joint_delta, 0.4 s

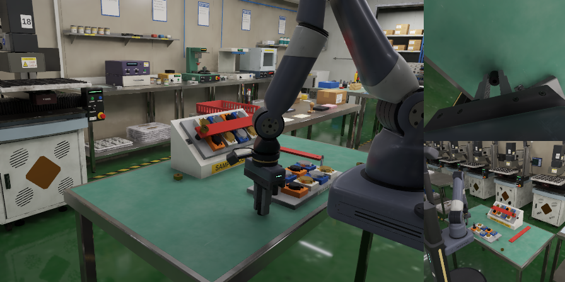R joints -43 44 114 -1 22 -29, 302 222 19, 0 0 -100, 95 -31 0, 21. Torso joints 527. Base. Camera -129 871 404, 66 -70 -27, -72 -69 3

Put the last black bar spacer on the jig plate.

R512436514502549486491 B500500500
